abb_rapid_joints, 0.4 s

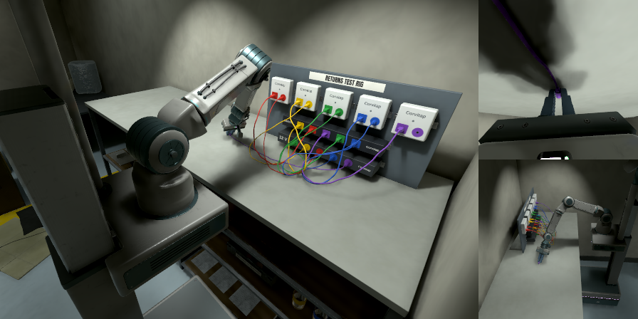R joints -3 65 36 87 -3 8 -53, 627 385 16, 24 59 -77, -93 37 0, 11. Torso joints 594. Base. Camera -162 -503 551, 60 62 -51, 72 -69 2
MoveAbsJ [-2.9,64.7,36.0,87.3,-2.7,7.8,-53.2], vmax, fine, tool0;
g_MoveTo 11.3;
Set_torso [593.7];
Set_base [0.0,0.0,0.0];

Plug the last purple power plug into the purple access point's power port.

MoveAbsJ [-1.6,62.5,36.6,90.0,-2.5,7.5,-53.0], vmax, fine, tool0;
g_MoveTo 0.0;
Set_base [0.2,0.0,0.0];
